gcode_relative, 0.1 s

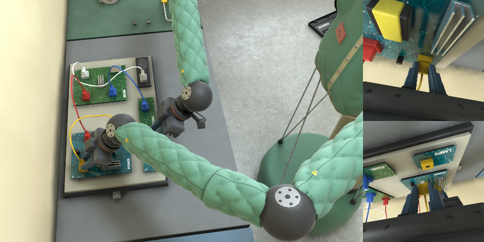R 793 161 125, 64 0 -76, 0 100 0, 21. L 1012 210 75, 65 0 -76, 0 100 0, 21. Base. Camera 786 827 1131, -7 -57 -82, -99 13 -1

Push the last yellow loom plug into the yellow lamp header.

T1 G91 G1 X0.0 Y0.0 Z0.0 A0.0 B0.0 C0.0 S0.0
T2 G91 G1 X0.0 Y0.0 Z0.0 A0.0 B0.0 C0.0 S31.8
